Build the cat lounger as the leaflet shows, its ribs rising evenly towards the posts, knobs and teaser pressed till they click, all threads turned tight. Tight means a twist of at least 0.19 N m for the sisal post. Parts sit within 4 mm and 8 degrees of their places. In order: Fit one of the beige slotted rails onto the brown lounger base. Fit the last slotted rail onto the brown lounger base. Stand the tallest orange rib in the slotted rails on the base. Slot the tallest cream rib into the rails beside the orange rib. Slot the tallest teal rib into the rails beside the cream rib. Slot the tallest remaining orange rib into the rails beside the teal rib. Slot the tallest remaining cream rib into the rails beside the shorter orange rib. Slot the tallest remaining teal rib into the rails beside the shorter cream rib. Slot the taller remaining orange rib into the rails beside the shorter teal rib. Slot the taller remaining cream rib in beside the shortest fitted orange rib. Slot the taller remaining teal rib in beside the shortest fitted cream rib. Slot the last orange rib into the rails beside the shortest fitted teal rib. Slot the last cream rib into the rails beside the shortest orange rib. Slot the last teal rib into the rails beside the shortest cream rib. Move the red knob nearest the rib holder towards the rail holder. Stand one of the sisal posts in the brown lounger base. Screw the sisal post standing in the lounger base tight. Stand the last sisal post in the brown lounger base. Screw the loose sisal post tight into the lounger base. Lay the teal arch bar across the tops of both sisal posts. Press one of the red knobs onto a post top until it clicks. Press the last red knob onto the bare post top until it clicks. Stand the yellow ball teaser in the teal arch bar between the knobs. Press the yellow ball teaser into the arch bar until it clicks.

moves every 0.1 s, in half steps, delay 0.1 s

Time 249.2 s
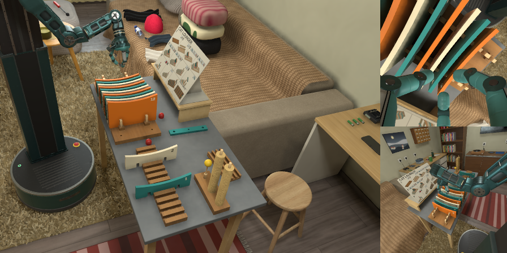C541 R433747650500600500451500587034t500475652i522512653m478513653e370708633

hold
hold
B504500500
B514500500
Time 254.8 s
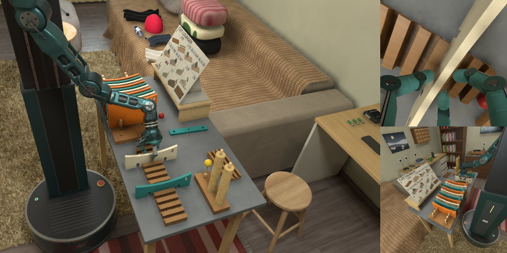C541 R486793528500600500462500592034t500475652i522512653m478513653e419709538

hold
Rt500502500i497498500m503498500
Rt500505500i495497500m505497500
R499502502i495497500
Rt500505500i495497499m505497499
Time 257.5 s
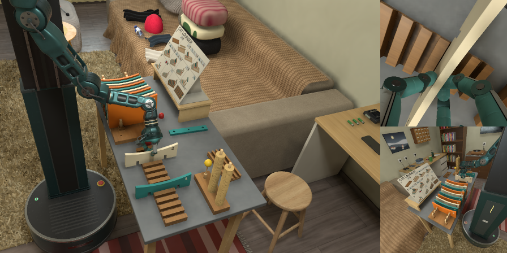C541 R486789528500600500462500592005t500481653i506503650m494503651e417710538

R498448496500504500500
R497432489500506500500
R496416484500510500500
R494404478497514501500
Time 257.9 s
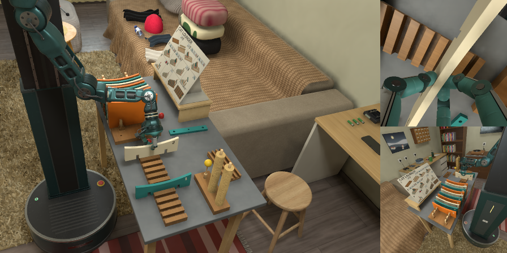C541 R486776527501600500464500593005t500481653i506503650m494503651e414712537

R493402477497516501500
R494400475498518499500
R493402473498520499500
R494408475497520501500
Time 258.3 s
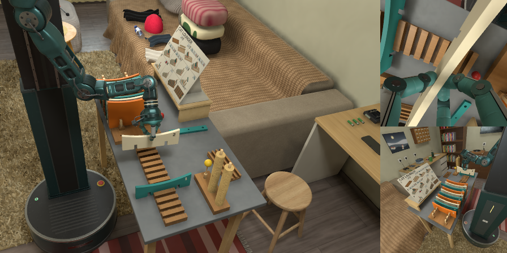C541 R485756522501600499474502597005t500481653i506503650m494503651e414711536

R494420478497518501500
R496442484497514501500
R497460489499508502500
R498480496499504502500
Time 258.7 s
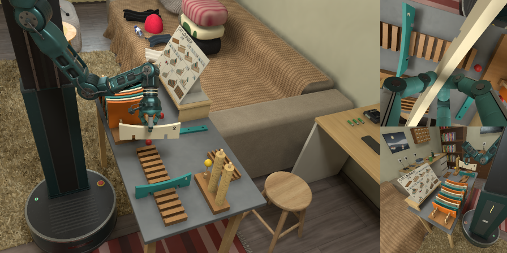C541 R484740517502600497487503599005t500481653i506503650m494503651e419709535

R500492500500502500500
hold
hold
hold
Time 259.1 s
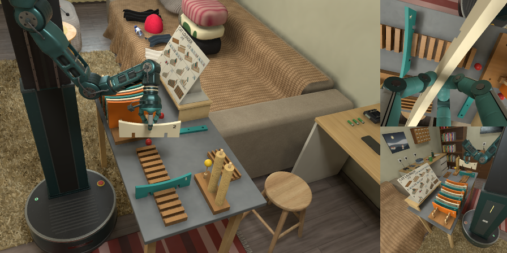C541 R484737516501600497489503599005t500481653i506503650m494503651e421708534

hold
R496500502
hold
hold
R498500503
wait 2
B498500501
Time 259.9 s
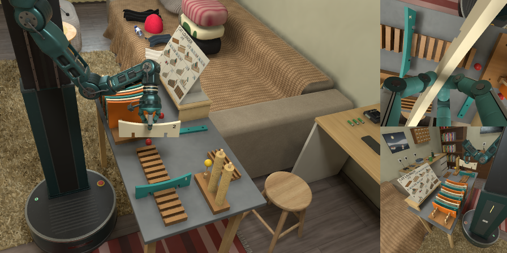C541 R483737516501600497489503599005t500481653i506503650m494503651e421708535

B492500503
B484500506
B475500507
B466500508
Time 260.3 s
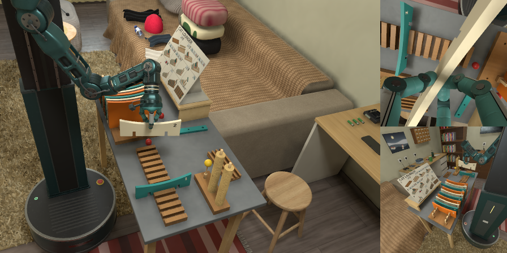C541 R484738521501600498486502599005t500481653i506503650m494503651e419708539

B456500507
B448500511
B442500515
B437500519
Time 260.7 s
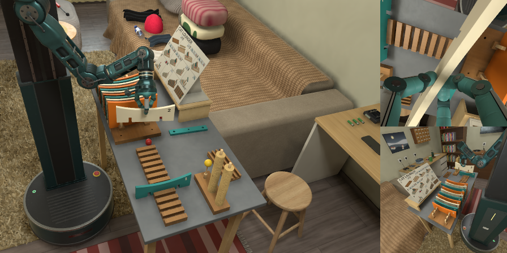C541 R475737545501600497482503598005t500481653i506503650m494503651e412708557

B433500522
R503508495 B428500526
B427500527
B426500529
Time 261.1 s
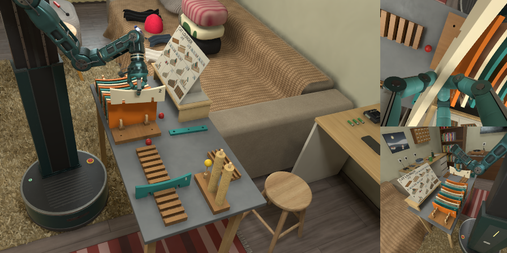C541 R463736579502600497475503597005t500481653i506503650m494503651e401708583

B426499530
B428499530
B430499529
B433499527
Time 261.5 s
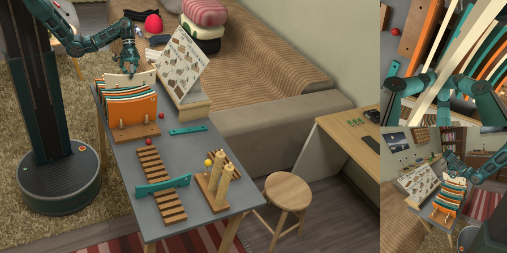C541 R449737612502600498467503595005t500481653i506503650m494503651e385708613

B438499526
B443500524
B449500521
B456500519
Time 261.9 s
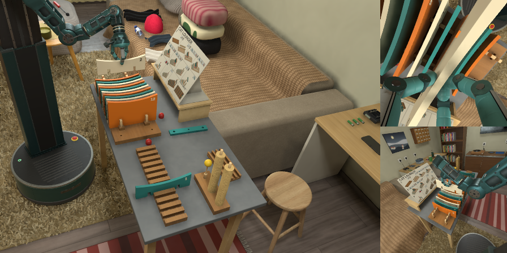C541 R433737641502600497461503592005t500481653i506503650m494503651e370708638

B464500516
B473500512
B482500508
B491500504
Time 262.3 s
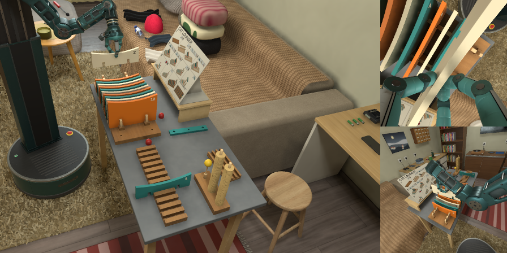C541 R423737657502600497457503590005t500481653i506503650m494503651e359708652

B498500508
B501500522
R501502498 B501500541
B500500555
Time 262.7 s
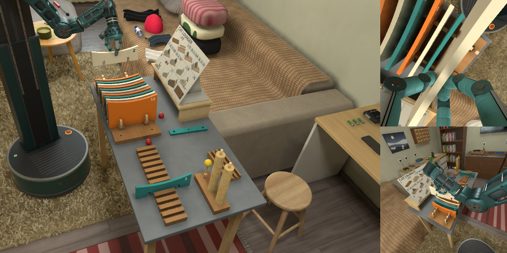C541 R423737662502600498453503588005t500481653i506503650m494503651e358708655

B500500561
R497500505 B500500557
B500500545
B500500527
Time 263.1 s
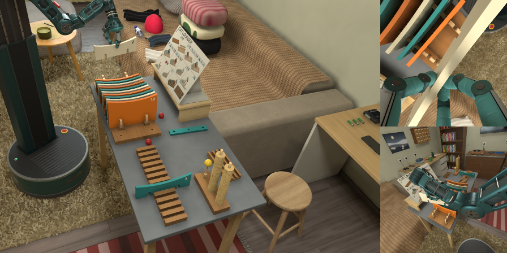C541 R420737682502600498440503580005t500481653i506503650m494503651e357708664

hold
R500502496
hold
hold
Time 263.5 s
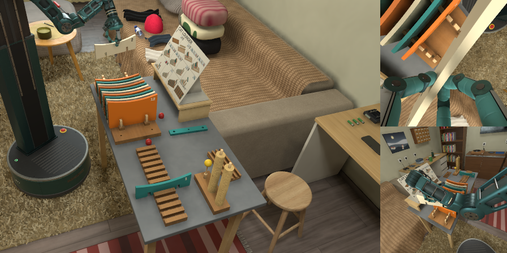C541 R419737685502600498437503578005t500481653i506503650m494503651e356708667

hold
R500514496500504500500
R502528489500508500500
R502550480500516500500
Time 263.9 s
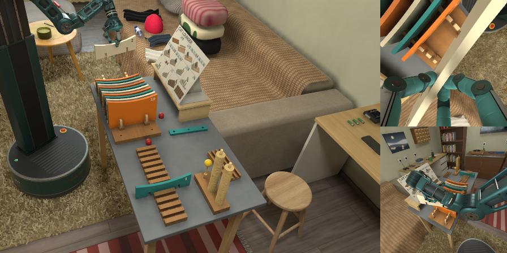C541 R419739684502600498439503579005t500481653i506503650m494503651e356708666

R504568474500522500500
R503588472500524500500
R501598470500524500500
R502598473500522500500
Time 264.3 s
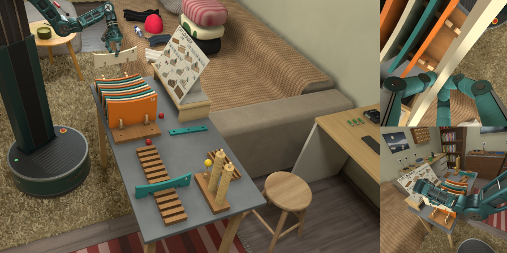C541 R420754679502600498451503587005t500481653i506503650m494503651e355710663

R502588478500516500500
R501568487498510499500
R500548493
R501524498
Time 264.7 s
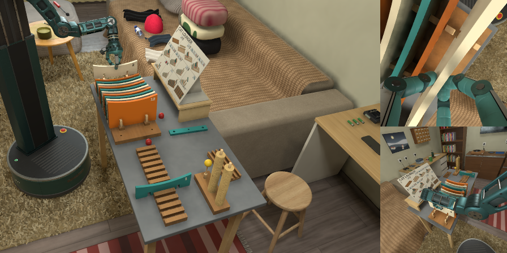C541 R420770675501600497460503592005t500481653i506503650m494503651e354711661

hold
hold
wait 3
R501502498
hold
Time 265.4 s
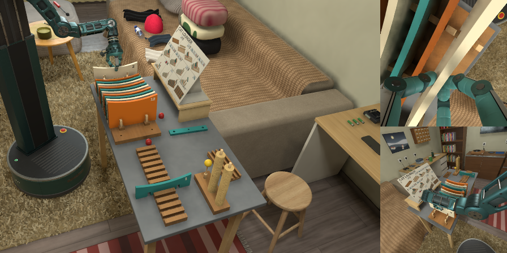C541 R420772675502600497460503592005t500481653i506503650m494503651e354711661

hold
hold
R501508503
R502516504
R502522501
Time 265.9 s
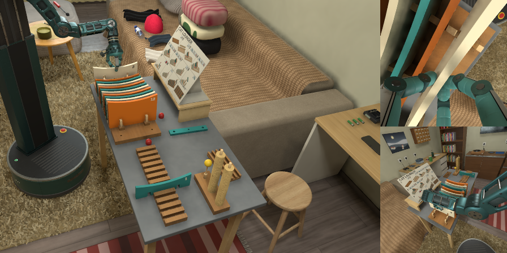C541 R420772675502600497460503592005t500481653i506503650m494503651e355710661

R502524501
R500530500
R500534500
R500532500
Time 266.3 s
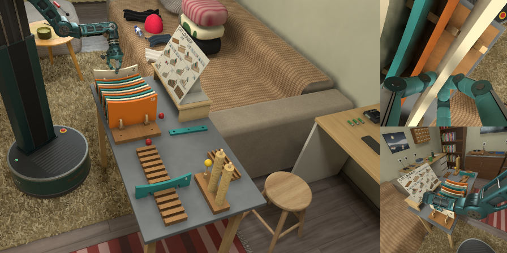C541 R420777675501600497460503592005t500481653i506503650m494503651e355710662

R502528501
R500532500
R500536500
R500532500
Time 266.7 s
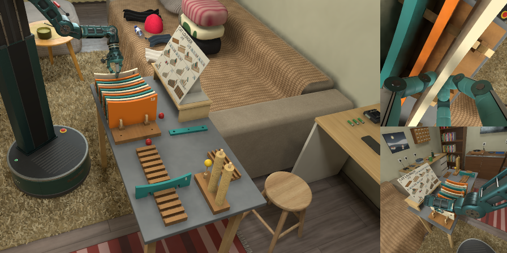C541 R420784675501600497460503592005t500481653i506503650m494503651e357709663

R502522501
R502512501
hold
R500502500
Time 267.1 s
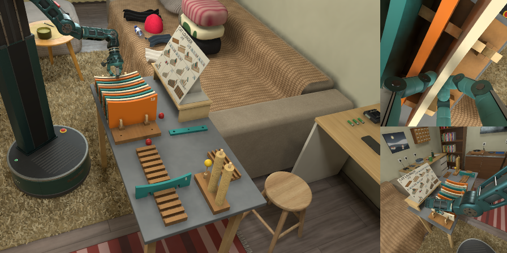C541 R420788675501600497460503592005t500481653i506503650m495503651e359708664

hold
Rt500518492i484491489m518489487
Rt500506498i494497497m507496496
Rt500499500i501500500m499500500
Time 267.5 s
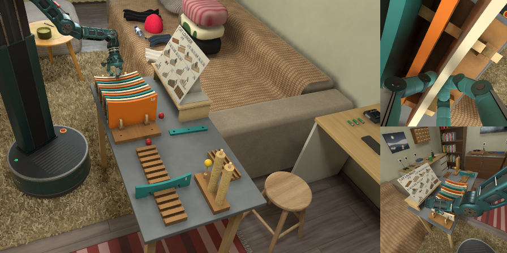C541 R420788675502600497460503592005t500480653i506503650m494503652e359708664

Rt500499500
Rt500499499i501501499m499501499
Rt500499499i502501499m498501499
Rt500496499i506503500m495503499
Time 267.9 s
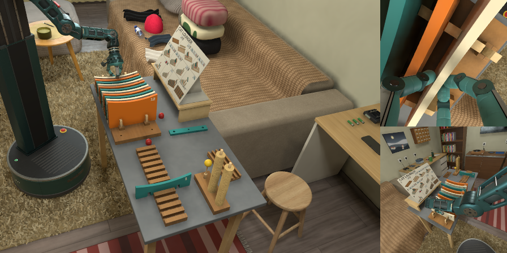C541 R420788675502600497460503592010t500478653i508504650m492504652e359708664

R501504498500502500500i510506502m489506501
Rt500496500
Rt500496501i505503502m494503501
Rt500495501
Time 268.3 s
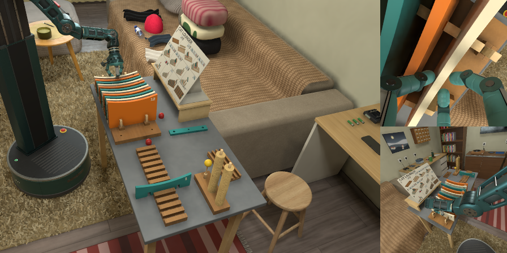C541 R420788676502600497461503592025t500477651i517510651m483510652e359708664

R503500495
R504492493
R504478493t500495501
R500466496t500491501i504502500m496502500
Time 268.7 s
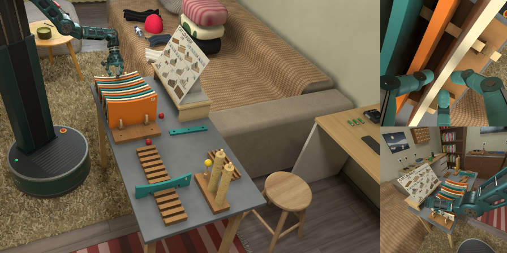C541 R421787675502600497461504592028t500474652i518510652m482510652e359708663

R502458497500498500500t500492501
R504454498t500497500
R508444491502494501500t500503500
R515430483502490504500t500505500
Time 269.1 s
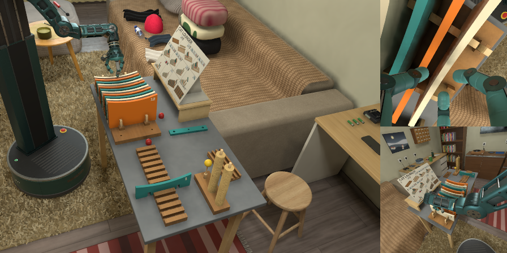C541 R421777674502600497460503592038t500467653i521512652m479512652e356710662

R521418475502484504500t500506500
R526412471502480504500t500505500
R526418467502480504500
R523428469503480502500
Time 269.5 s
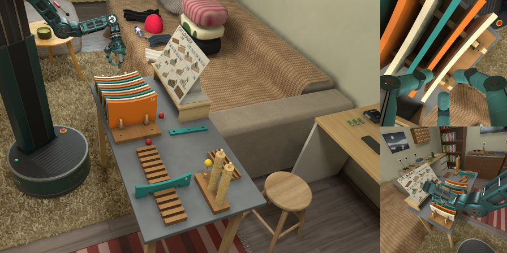C541 R425760669500600499449500586034t500474653i522512652m478512652e356710659

R516448477502484501500
R512466484502490501500
R507484492
hold
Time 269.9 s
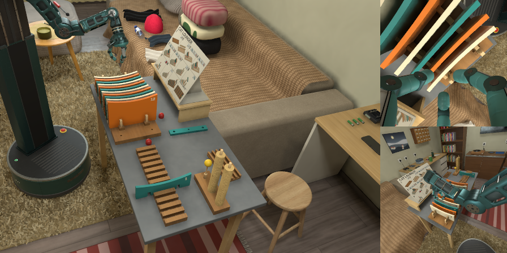C541 R429749664499600501441498581033t500475653i522512652m478512652e359710657

hold
R500504500
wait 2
B500500496
B500500483
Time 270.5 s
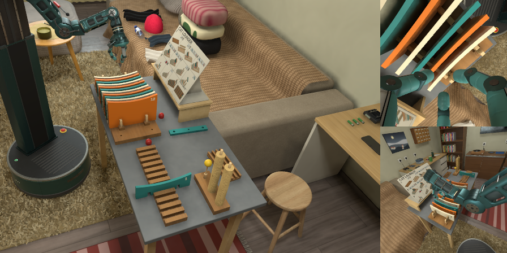C541 R429749664499600501441498581033t500475653i522512652m478512652e359709656

B500500465
R499502497 B500500448
R500502496 B500500437
B500500433
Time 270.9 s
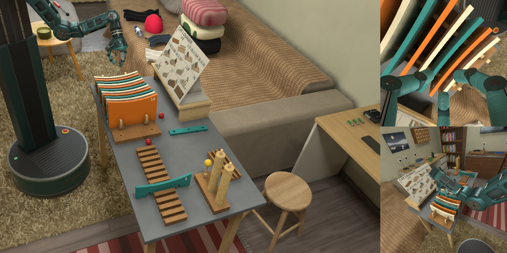C541 R429749651499600501450499587033t500475653i522512652m478512652e359709652

B500500436
R500502500 B500500446
B500500461
R501502503 B500500480
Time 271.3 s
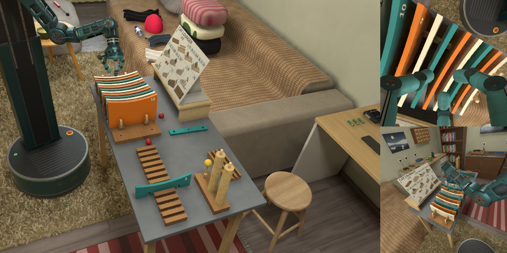C541 R427749629499600502466498594033t500475653i522512652m478512652e358709641

B503500495
R501502503 B509500501
R502502501 B517500501
B526500501
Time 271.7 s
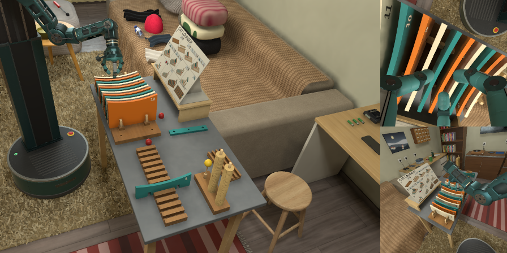C541 R427749625499600501468499595033t500475653i522512652m478512652e358709638

B534500501
B542500500
B548500500
B555500500
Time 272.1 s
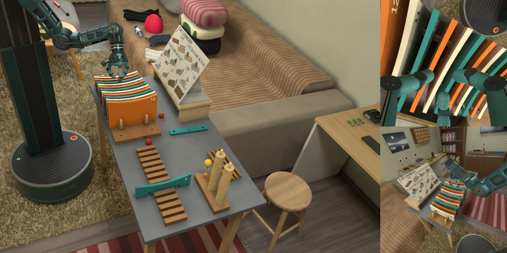C541 R437749613499600501468499595033t500475653i522512652m478512652e367709628

B561500501
B565500500
B569500500
B572500500
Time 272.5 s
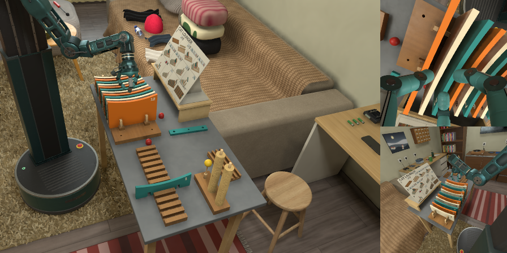C541 R453749594499600501468499595033t500475653i522512652m478512652e382709609

B575500501
B575500501
B575500500
B574500500
